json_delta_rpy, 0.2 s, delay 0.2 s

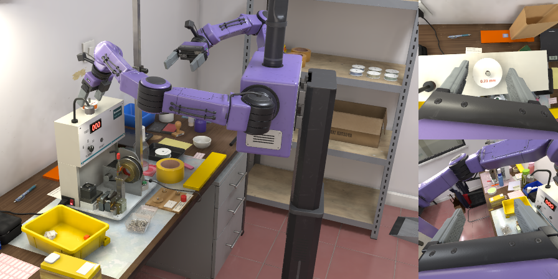R 363 -32 528, 26 92 -30, 95 -30 -10, 94. L 686 -1 381, 46 -19 -87, -39 -92 0, 72. Base. Camera -54 1572 1007, 17 -89 -41, -98 -20 4

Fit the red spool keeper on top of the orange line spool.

{"left": {"position": {"x": -28.3, "y": 11.0, "z": -14.0}, "rotation": {"roll": 1.3, "pitch": -1.8, "yaw": 1.7}, "grip": 0.74}}
